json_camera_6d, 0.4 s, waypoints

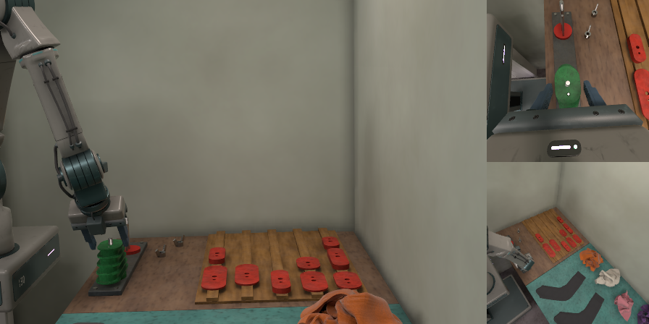R -293 174 1383, 9 71 70, 99 -10 -2, 61. Base. Camera 478, -3 -99 -16
{"arm": {"position": [-0.293, 0.174, 1.383], "rotation": [-0.051, -0.696, 0.716, 0.995, -0.098, -0.024], "gripper": 0.061}, "base": [0.000, 0.000, 0.000]}

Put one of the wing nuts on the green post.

{"arm": {"position": [-0.293, 0.161, 1.382], "rotation": [-0.046, -0.696, 0.716, 0.995, -0.095, -0.028], "gripper": 0.061}, "base": [0.000, 0.000, 0.000]}
